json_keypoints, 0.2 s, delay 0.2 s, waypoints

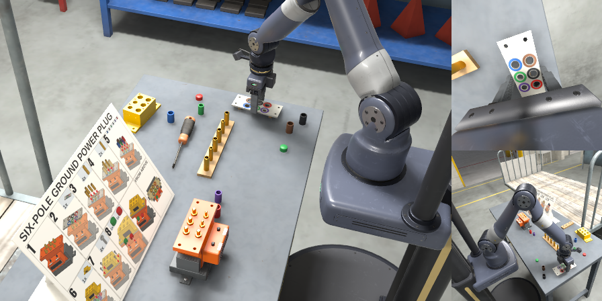R 416 -249 846, 0 0 -100, -10 -100 0, 58. Base. Camera 187 1100 1893, 17 -72 -68, -96 -27 4
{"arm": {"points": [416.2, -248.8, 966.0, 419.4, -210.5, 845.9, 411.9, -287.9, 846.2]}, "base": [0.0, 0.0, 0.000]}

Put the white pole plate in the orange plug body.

{"arm": {"points": [416.2, -248.4, 974.5, 419.2, -212.3, 854.4, 412.2, -284.9, 854.6]}, "base": [-0.1, 0.0, 0.000]}
